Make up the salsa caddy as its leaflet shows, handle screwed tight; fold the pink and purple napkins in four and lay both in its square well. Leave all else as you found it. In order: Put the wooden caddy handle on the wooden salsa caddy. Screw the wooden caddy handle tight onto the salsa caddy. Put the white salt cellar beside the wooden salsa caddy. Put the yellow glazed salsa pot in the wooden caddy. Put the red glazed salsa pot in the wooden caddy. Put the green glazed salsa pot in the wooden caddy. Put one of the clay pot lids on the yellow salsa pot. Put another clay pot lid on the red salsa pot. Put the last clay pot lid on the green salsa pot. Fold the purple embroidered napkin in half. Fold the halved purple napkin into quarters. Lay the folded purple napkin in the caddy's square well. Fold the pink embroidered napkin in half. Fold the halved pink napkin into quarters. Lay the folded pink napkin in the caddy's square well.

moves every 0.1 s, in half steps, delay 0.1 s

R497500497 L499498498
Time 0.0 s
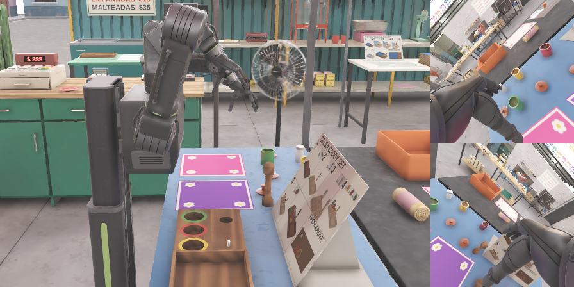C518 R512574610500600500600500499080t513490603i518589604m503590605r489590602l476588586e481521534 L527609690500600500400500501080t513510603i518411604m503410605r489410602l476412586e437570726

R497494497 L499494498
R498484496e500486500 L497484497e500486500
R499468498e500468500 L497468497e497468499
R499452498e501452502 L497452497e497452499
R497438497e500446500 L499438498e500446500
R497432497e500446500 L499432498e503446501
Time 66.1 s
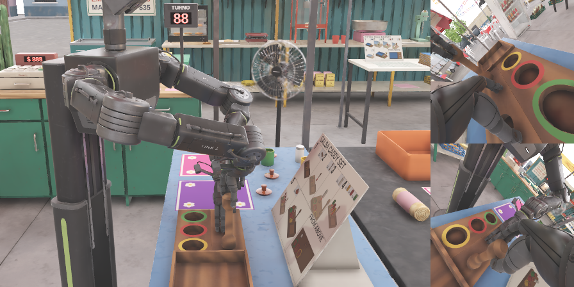C518 R508628522500600500472500596032t512516604i520562605m506561605r492533555l482532550e452562478 L503659554501600497498503600080t513508602i520411604m505410605r491466555l482467550e518593647

R499502498500618500500t502518496i499492498m499493497r500501498l501501498e417484460 Lm498504502
R497500499499638498500t504529491i498486496m499488495r500500497
R497500499501636497500i498487496
R498498501503626497500t505525492i498486496m500488496r500500498l500500498
R497498503504616498500t505522494i498487497m500490497r500500498e458486488
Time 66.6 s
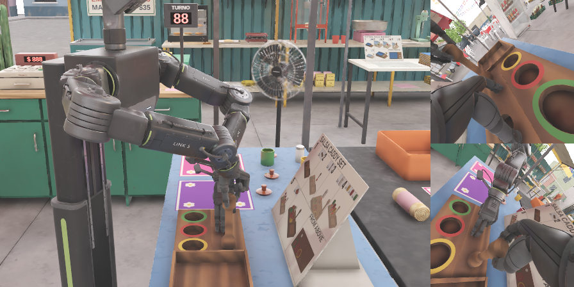C518 R508628522499600497552503586028t511519604i520561605m504559604r492534552l482533548e438559472 L503659554501600497498503600080t513508602i520411604m505410605r491466555l482467550e518592647

R498498505504612498500t505519495i499489498m500491498r500500498l500500498e465516489
R498500505503612497500t504517496i499490498m500493498r500500498l501500498
R500498504501620497500t505514497i499492499m501494499r500500498 L500522504
R502498504500632496500t505511498i499493499m501495499r500500498l500500498 Lt503498501
R502498504499618494500t503505499i500496499m500497499r500500499l500500499
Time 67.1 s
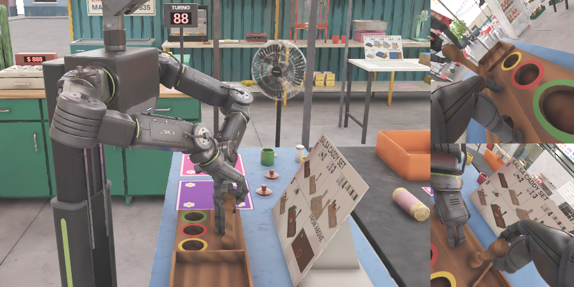C518 R508628522498600499598503521029t510519604i520561605m505560605r492533549l483533545e431561470 L503659553501600497498503600080t513509602i520411604m505411605r491466555l482467550e518593647

R502498506499578494500t499500500i500499500m499499500r500500501l500500501 L500520504
R502498506500512496500t500499500i500501500m499500500
R502500504500442500500i500502500m500501500 L500522504
R500500500501396502500t501499500i500503500m500502500 Lm498503502
R499500498500380500500t500498500i500503500m500503500e468462492 Le495506493
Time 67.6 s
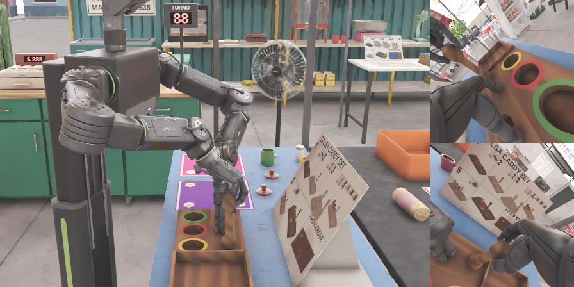C518 R508628523499600499600501498033t510516604i520562605m504562605r492533550l482533546e435565471 L503659554500600497498503600080t513508603i520411604m505410605r491466555l482467550e518593647

R501498497502380499500t500497500m500503499
R505496496501384497500
R507496495503386497500t501498500m500501500r500500501l500500501e527482508 Le496506491
R506496498504384498500t502499500m501500500r500500503
R504496500504372498500t502500500l500500503
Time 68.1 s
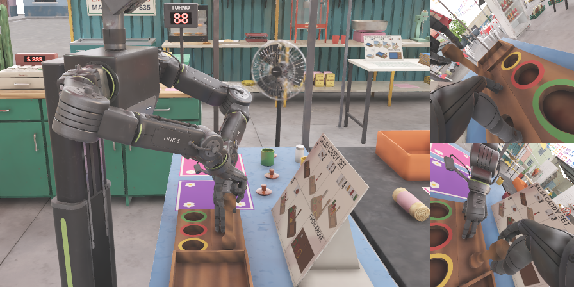C518 R508628522499600498568502573039t510513604i520565605m504565605r492533551l482533546e433558471 L503659554501600498498502600080t513508603i520411604m505410605r491466555l482467550e518593647

R503498503504362500500m501500500r499500503
R502498504504356500500r499500503l500499502e596522539 Lm499503502
R502498504504374500500t501505500i500495500m500496500l500500502
R502498504503418501500l500500501
R501498502501480502500t501505500m500496500
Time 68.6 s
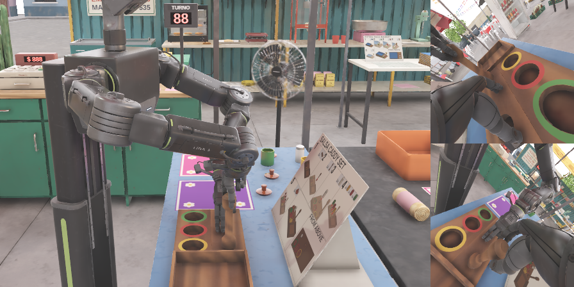C518 R508628522501600500482500598035t512515604i520562606m505563605r491533555l482533550e448562476 L503659554501600498498503600080t514508603i520411604m506410605r491466555l482467550e518593647

R498500501498552501500t500504500i499497500m500499500 L497520503
R497500499498604501500t501518496i499492498m500494498r500501498l500500498e428486466
R497500499500634500500t503529491i498486496m500488496r500500497l501500498 Lm498503503
R499498498502638499500t505529490i498485496
R498498501501632497500t505526492i498484496m499489497r500500498l501501498e439462481 Lm498503502
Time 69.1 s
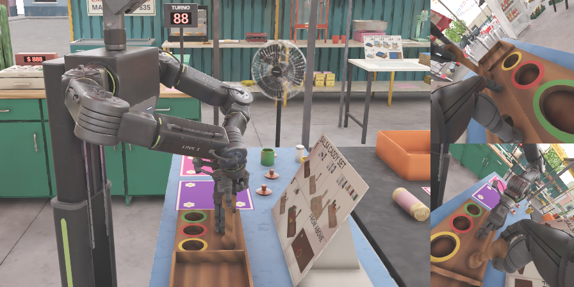C518 R508628522499600498529502596028t510519604i520560605m506559604r491534553l482533548e442561473 L503659553501600497498503600080t514508603i520411604m505411605r491466555l482467550e518593647

R497498503503622497500t505522494i498487497m499491498r500500498l501500498e450476485 L500522504
R498498505504616498500t505517496i499489498m500493499r500500498l500500498e460508489 Le497506488
R498498505504618498500t505513497i499491498m500495499r500500498l500500498
R499500503501624497500t506510498i499493499m500497499r500500498
R502498504500634496500t506507499i499495499m500498499r500501498l500501498 Lm498502502
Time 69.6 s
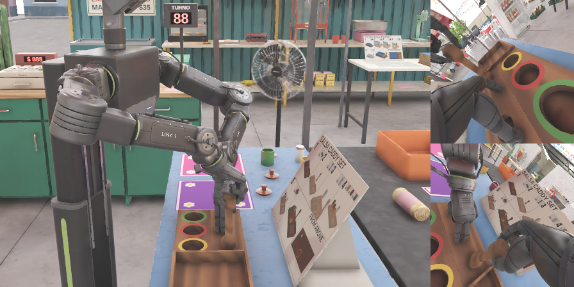C518 R508628522498600499592503540029t509519604i520560606m505560605r492533550l482533545e432559470 L503659553501600497498503600080t514508603i520411604m505411605r491466555l482467550e518593647

R502496504499622494500t503504500i500497500m500498500r500500499l500500499
R503496503499582494500t499500500i500499500m500499500r500500501l500500501
R503498503500520496500t499500500i500500499m500499500
R501500502499450498500t499499500i500501500m500501500
R500502500500400500500t500499500i500503500m500502500
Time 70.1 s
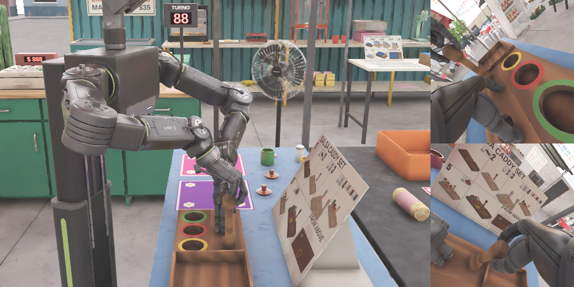C518 R508628522500600500599500483032t509516605i520561605m505561605r492534550l482534545e436565472 L503659554501600497498503600080t514508603i520411604m505410605r491466555l482467550e517593647

R499502498500380500500t500498499i500503500m500502499e469462489
R501498497502378499500t501497500i500504500m500504500r500500502l500500501
R503496497501384497500t502498500i500502500m501504500r500500503
R505496496503388497500t503499500m501502500l500500502
R506496498504384498500t502500500m500499500r500500503
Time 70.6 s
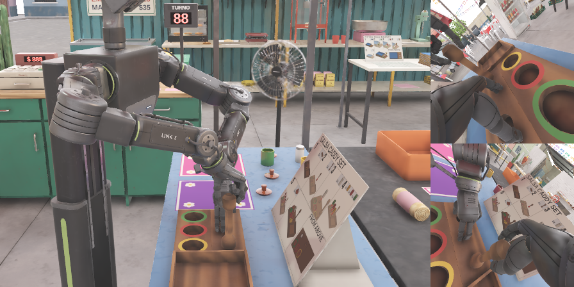C518 R508628522499600498580502561040t511513604i520565606m505566605r492533553l482534547e432559470 L503659554501600497498503600080t514508603i520411604m505410605r491466555l482467550e517592647

R504496500504374500500 Lm499502501
R503496503504362500500m500499500l500500501
R502498506504356500500l501499502e596518539
R500498504504370500500t501504500i500495500m500496500r500500501 Lt502499500
R502498504503414501500t501505500i500494500m500495500
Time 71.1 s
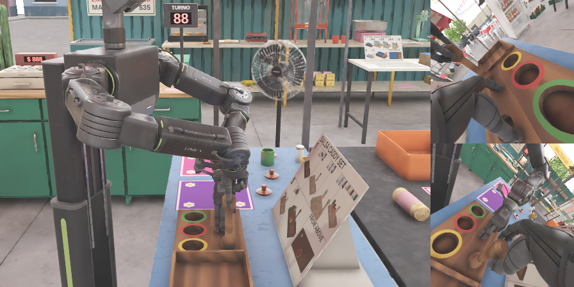C518 R508628522500600499499501600039t512513604i520565606m505565605r492533555l482533549e443563474 L503659553501600498498502600080t514508603i520411604m505410605r491466555l482467550e517592647

R501498502501474502500m500495500
R500500500498546501500m500499500e474488485
R497500499498600501500t501516497i499492498m500494498r500501498l500500499 Lm498503502
R497500499500630500500t502527492i498486496m500489496r500500497l500500498
R497498499502638499500t503527491e419466470
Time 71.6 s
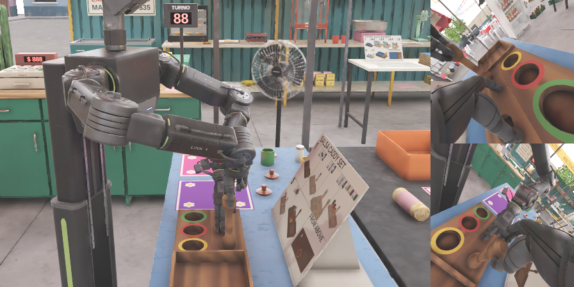C518 R508628522500600498507502600029t512517604i520560605m505559605r492534555l482533549e446562475 L503659554501600498498502600080t514508603i520411604m505410605r491466555l482467550e518593647

R500498500502630499500t504525492i498486496m499489496r500500498l501500498
R499498503504620498500t505521494i498488497m499491497r500500498l501501498e452470486
R498498505504612498500t505517496i498489498m500492498r500500498e459512487
R498498505503612497500t504514497i498491498m500494498r500500498l500500498 L500522504m498503503
R500498504501618497500t504510498i499493499m501496499r500500498l500500498
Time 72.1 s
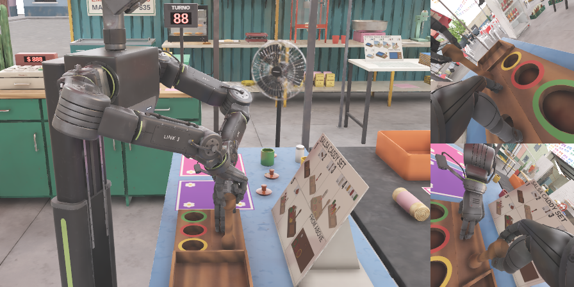C518 R508628522498600499582502558029t510518604i520560605m505559605r492534551l483534546e433557471 L503659554500600498498502600080t514508602i520411604m505410605r491466555l482467550e518593647

R502498504500628496500t505508499i499494499m501497499r500500498
R502496504499628494500t504505500i499496500m500498500
R503496503499594494500t501501500i500499500m500498500r500500501l500500501
R503498501500544496500t499500500i500500499m499499500
R502500499499470498500t499499499i500501499m500500499
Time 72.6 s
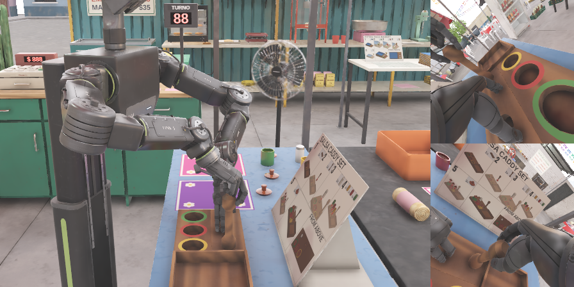C518 R508628522500600500598500482031t511517605i520561606m505561606r492533550l482534545e436565471 L503659554501600497498503600080t514508603i520411604m505410606r491466555l482467550e517593647

R500502500498412501500t500499500i500502500m500501500
R499500498500382500500t500498500i500503501m500502500e464464487 Lt501499500
R501498497502378499500t500497500i500504500m500503500 Lm498503501
R503496497504382498500m500503499
R507496495503388497500 Lm499503501
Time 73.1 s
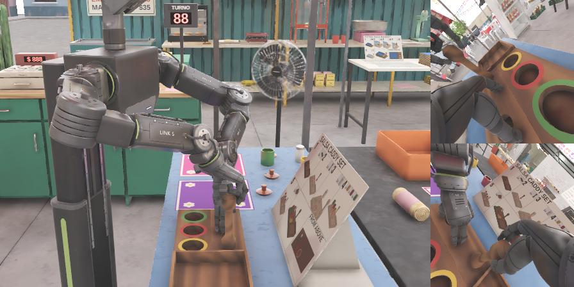C518 R507629523498600499590502543038t510514604i520564606m504564605r492533551l482534545e431561470 L502659554501600497498503600080t514508602i520411604m505410605r491466555l482467550e517593647

R507496497503386497500t501499500m501500500r500500502l500500501
R506496499504378498500t502500500r500500503l500499503 Lm499503502
R503496503503366501500l500499503e572526525
R502496504504358500500r500500503l500500503e592520536
R500498504504362500500t501501500e600504544
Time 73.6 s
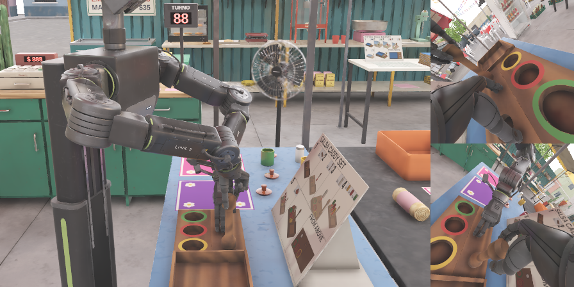C518 R508628522500600498526502597040t512513604i520566605m505565605r492533554l482533548e438562472 L503659554501600498498502600080t514508602i520411604m505410605r491466555l482467550e518593647

R500498504504398500500
R501498502
hold
hold
hold
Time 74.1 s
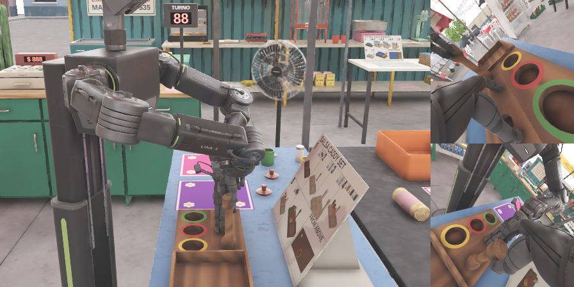C518 R508628522500600501472500596039t513513604i520566605m505565605r492533555l482533550e451562478 L503659554501600498498502600080t514508602i520411604m505410605r491466555l482467550e518593647

Lm499504503
hold
Rt500503500i500496500m500496500
Rt500505500i500495500m500495500
R500500500500512500500i500495500m500495500 Lm498504502
R500502500498554501500t500502500i499500500m499500500
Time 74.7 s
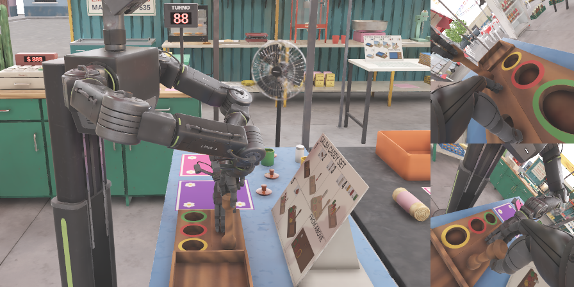C518 R508628522500600500472500596034t513515604i520562605m505562605r492533555l482533550e452562478 L503659554501600497498503600080t514508602i520411604m506410605r491466555l482467550e518593647

R500502500498598501500t501512498i499496499m500496499r500501499l500500499
R499500498500630500500t503525493i499490497m500490496r500500498l500500498e410482458
R499500498501640497500t504532489i499485496m500487495r500500497l501500498
R498498501501632497500t505528491i499487497l501500498e431458476
R497498503503620497500i498485496m499487495r500500498l501500498
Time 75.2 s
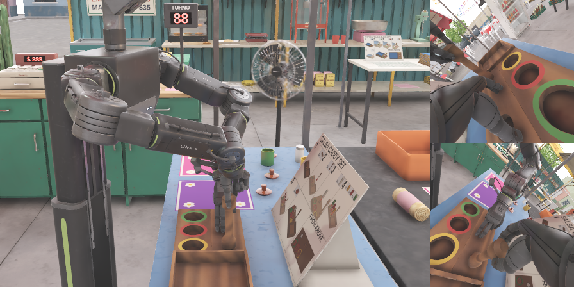C518 R508628522499600498534502594028t510519604i520560605m505559604r492534553l482533548e439560472 L503659554501600497498503600080t514508602i520411604m505410605r491466555l482467550e517593647

R498498505504612498500t505523493i498488497m499489496r500500498l500500498e459500487 L500522504t501499500
R498498505504612498500t505519495i498490498m500491498r500500498l500500498
R500498504501616497500t506515497i499492499m500493499r500500498l500500498
R502498504500628496500t507512498i499493499m500494499r499500498
R502498504499630494500t505508499i499495500m500496499r500500499
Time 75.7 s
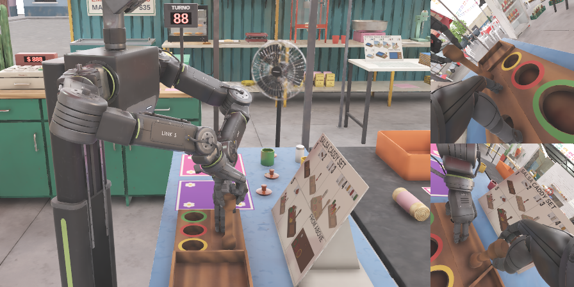C518 R508628522497600499593503537029t509519604i520561605m505560605r492533550l482533545e432559470 L503659553501600497498503600080t514509602i520411604m505411605r491466555l482467550e517593648

R502496504501598493500t501503500i500498500m500498500
R502498504500548496500t499500500i500500499m501500500r500500501l500500501 Lm499503502
R502500504499476498500t499500499i500501499m500501499r500500501
R501500502498416501500t500499499i500502499m500502499
R500500500500384500500t501499499i500503500m500502499
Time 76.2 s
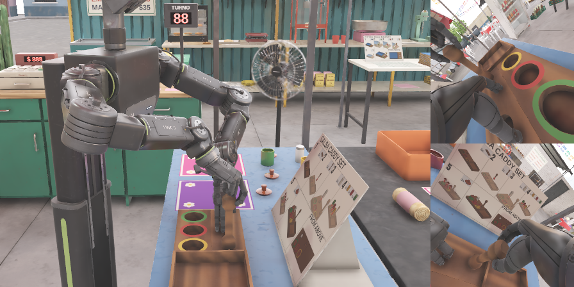C518 R508628522500600500599500484032t508516604i520562605m505561605r492533550l482533545e436564471 L503659554501600497498503600080t514508602i520411604m505410605r491466555l482467550e517593647

R501498497502378499500t501497500i500504500m500503500e480458494 Lt500499501e498506490
R503498497504382498500t500497500i500501500m500503500
R506496498503386497500m500501500
R507496497501388497500t501498500r500500502l500500501e530498509
R506496499502378499500t502499501i500500501e549514513
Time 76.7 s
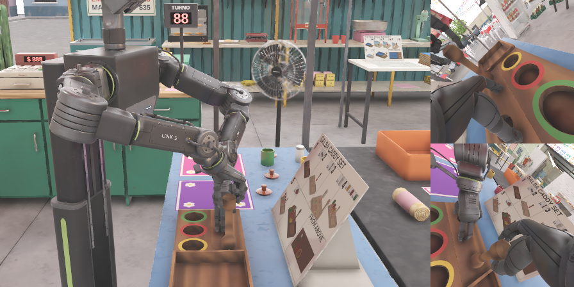C518 R507628522498600499578502562039t509514604i520565605m505565605r492533550l482533545e433558470 L502659553501600497498503600080t513508603i520411604m505410605r491466555l482467550e517593647

R503496501504368498500t503500501l500500501 Lm499503501
R502496504504358500500r500500502l500500501e587528534
R502498504504360500500t502503500i500498500m501498500r499500504l500500504
R502498504503394501500t501505500i500495500m501496501
R500500504501444502500t501505500i500495500
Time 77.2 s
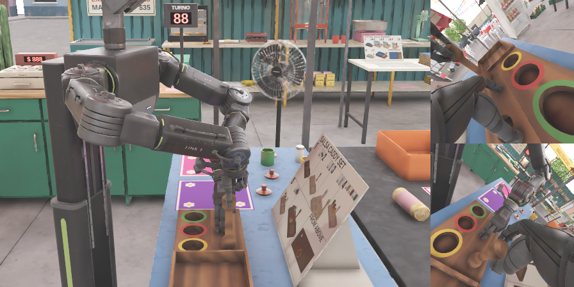C518 R508628522501600499498501600038t512513604i520564605m505565605r492533554l482533548e446562475 L502659553501600498498502600080t513508603i520411604m505411605r491466555l482467550e517592647

R499500503501518502500t500502500i500499500m500498500e491496495
R498500501498580501500t501511498i500495499m499496498r500501499l500500499
R499500498500622500500t502524493i499490497m499491496r501500497l500500498e420476461 Lm499503503
R497500499500640500500t504530490i498486496m499488496l501500498
R498498501502636499500t505526491m500490496r500500497l501500498
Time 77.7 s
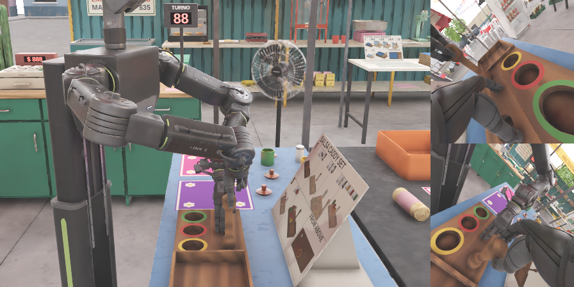C518 R508628522500600498508502600029t511518604i520561605m505560604r491534555l482533549e444562474 L503659553500600498498502600080t514508603i520411604m505410605r491466555l482467550e517592647

R499498503504624498500i498485497m500489497l501500498
R498498505504614498500t505522494i499486497m500490498r500500498l500500498e460490489
R498498505504612498500t505520495i499488498m500491498r500500498l500500498e466524491 Le498508494
R498500505501614497500t505517496i499490498m500493498r500500498
R500500504500624496500t506513498i499493499m500495499r500500498l500500498
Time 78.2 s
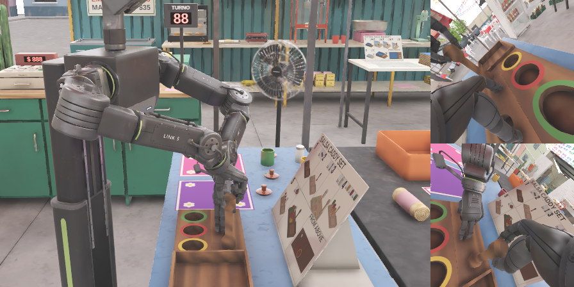C518 R508628522498600499583502556028t510519604i520560605m505559605r492533551l482533546e432558470 L503659553501600497498503600080t514508603i520411604m505410605r491466555l482467550e518593647

R502498504500634496500t506509498i499495499m500497499 Lm499502502
R502496506501610493500t502504500i500497500m500498500l500500499 L500520504
R504498505499568494500t499500500i500499500m500499500r500500501l500500501
R503498501500498496500t499499500i500501500m500499500
R500502500500432500500t500499500i500502500m500501500 L500522504t500499500
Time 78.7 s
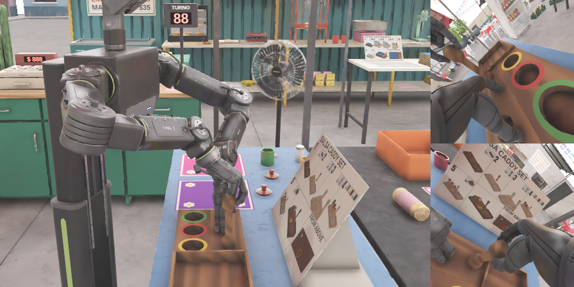C518 R508628522500600500598500482031t509517605i520561606m505561605r492533549l482533544e436565471 L503659554501600497498503600080t514508603i520411604m505410606r491466555l482467550e517593647

R499500498501392502500t501499500i500503500e459468487 Lm499502501
R499500498500378500500t500497500i500504500m500503500
R503496497502380499500t502497500m500504500r500500502l500500501e497454499 Le497504493
R506496498503384497500m501504500l501499502
R507496497503388497500t502500500m501502500l501499502
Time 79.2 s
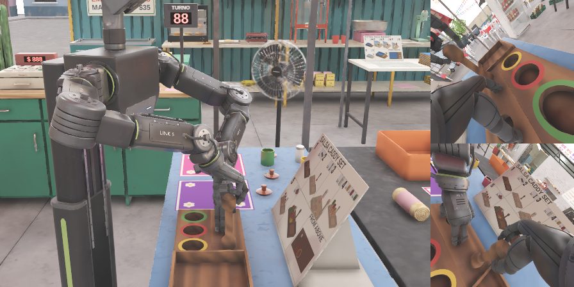C518 R507629522498600499590502544038t510514604i520565606m505565606r492533551l482533545e431560470 L503659554501600498498502600080t514508603i520411604m505410605r491466555l482467550e517593647

R506498499504382498500t502500500m500499500r500500502l500499502
R503498501504370498500m500498500
R502496504504360500500r500500502l500500501e581528530
R502496506504356500500l500500501e599510542
R502496506503382501500
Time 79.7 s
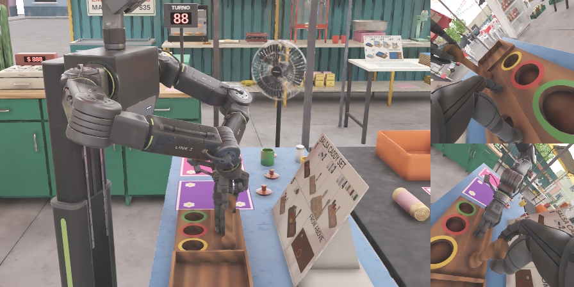C518 R508628522500600498524502597039t512513605i520566606m505565606r492533554l482532548e440562473 L503659554501600498498502600080t514508603i520411604m505410605r491466555l482467550e517593647

R502498504503426501500r500501501l500500501
Lm499503502
Rl500501501
hold
hold
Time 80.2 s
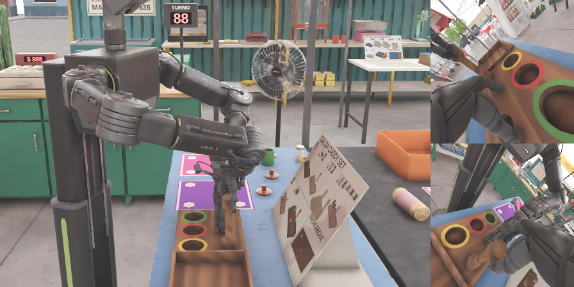C518 R508628522500600501472500596039t513513605i520566606m505565606r492534555l482532550e451563478 L503659554501600498498502600080t514508603i520411604m505410605r491466555l482467550e517593647

hold
Rt500502500i500497500m500498500
Rt500505500i500494500m500495500
R500500500498502501500m500495500
R500500500500506500500t500505500i500493500m500494500 Lm499503503
R500500500500516500500t500501500i500498500m500499500
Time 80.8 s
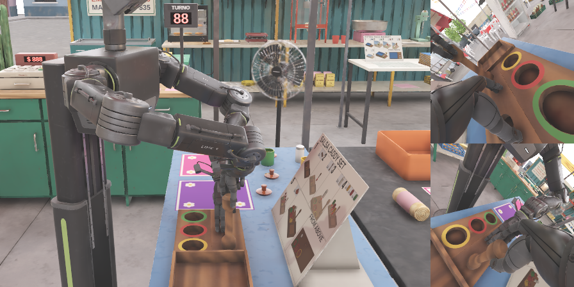C518 R508628522500600500472500596032t513516605i520561606m505560606r492534555l482533550e452563478 L503659554500600498498502600080t514508603i520411604m505410605r491466555l482467550e517593647

R500500500500528500500t501514497i499492498m500494498r500500499l500500499
R499502498500544500500t503527492i498487496m500489495r500500497l501500498
R500500500500560500500t505535487i498483494m499485494
R500500500500570500500l501500498e450486476
R500500500500576500500t508534487i497482494m499484494r500500498l500500498 Lm499503501
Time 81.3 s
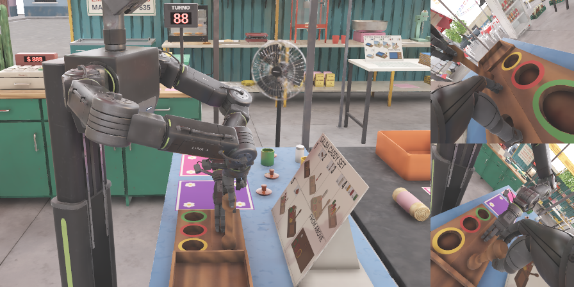C518 R508628522500600499499501600027t509518604i521558605m505558605r492534553l483533548e447563475 L503659554501600497498503600080t514508603i520411604m505410606r491466555l482467550e517593648

R500500500502576499500t510534487r499500498l500500498
R500500500502576499500t511532488i496483495m500485494r499500498l500500498
R500498500502564499500t513529490i496485496m500487495r500500498
R501498502502552499500t514526492i497486496m500489496r500501498l500501498
R501498502501536497500t515523494i497488497m500490497r500501498e482484495
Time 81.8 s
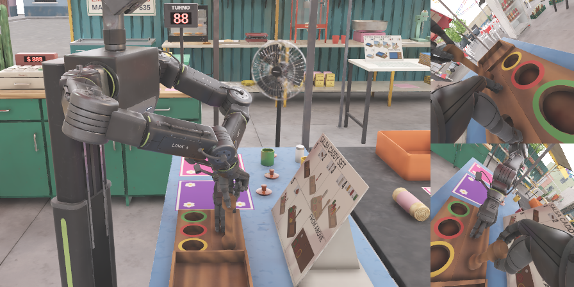C518 R508628522500600500548500588026t506519604i521558605m505558605r492534550l482533545e437560472 L503659553500600498498502600080t514508603i520411604m505410605r491466555l482467550e517593647

R499500503500524500500t515520495i497488497m500492498r500501498l500501498 Lt499499500
R497500503500518500500t515518495i497489497m500494498 Lm499503502
R495500504500514500500t514516496i498490497m500496498r500501499l500501499 Lt499498500
R495500504500514500500t514515497i498491498m500496499
R496500502498512501500t514520495i498489497m500495498
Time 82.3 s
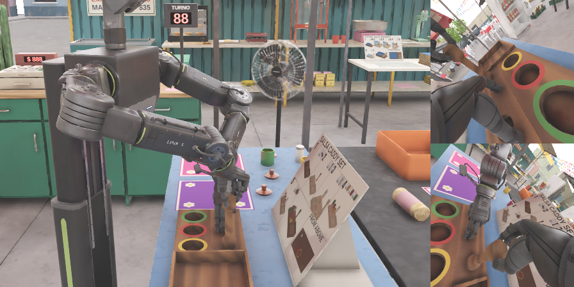C518 R509628522501600500562499579028t509517604i520558605m505557605r492535547l482535543e435557471 L503659553500600497498503600080t514508602i520411604m506411605r491466555l482467550e517593647

R497500503498512501500t514529491i498485496m500490497 Lt499498500
R499500503498512501500t514531489i498484495m500489496
R497500503500514500500t514532488i498483494m500488495 Lm498503502
R497500503501514502500
R497500503501514502500t514531489i498483495m500489496
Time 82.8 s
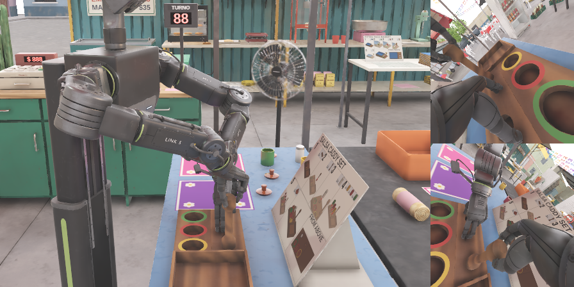C518 R509628522501600500568499573027t509518604i520558605m505556605r492536547l482535543e434556471 L503659553500600497498503600080t514509602i520411604m505411605r491466555l482467550e517593648

R497500503501514502500t515530489i497484495m500490496 Lm498502502
R497500503498514501500t516527491i497485496m500491497
R495500504498514501500t515525492i497486496m500492497 Lt498498501
R496500506498514501500t515522494i498487497m499493498e500490500
R496500506500514500500t514521495i498488497m499494498
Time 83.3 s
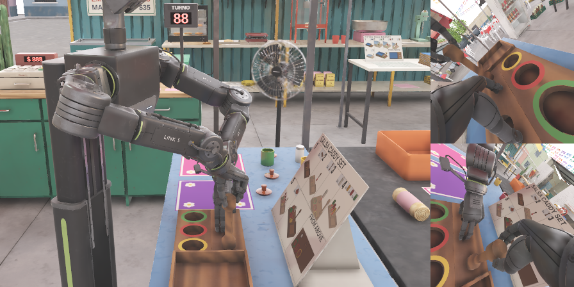C518 R509628522501600500575500566027t509518604i519559605m505557605r492536547l482535543e433556471 L503659553500600497498503600080t514509602i520411604m505411605r491466555l482467550e517593648

R498500505500514500500t511520495
R499500503501514502500i499489497 Lt499498500
R499502503499520503500e497512499 Lm499501503
R500500500498528501500t508526492i499487496m500491497
R500500500498528501500t506532489i498484495m500488495
